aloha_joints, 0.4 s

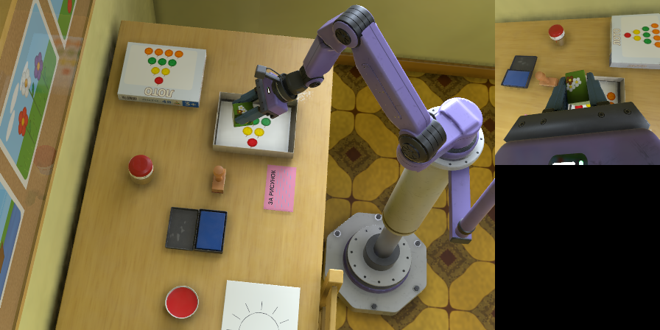R joints -43 81 46 123 120 44 12, 500 -52 146, 75 19 -64, 25 -97 1, 36. Camera 435 862 1749, 2 -43 -90, -99 -10 3
[-0.757, 1.410, 0.803, 2.152, 2.098, 0.772, 0.203, 0.38]

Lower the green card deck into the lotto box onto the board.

[-0.696, 1.497, 0.961, 2.130, 2.055, 0.850, 0.053, 0.35]
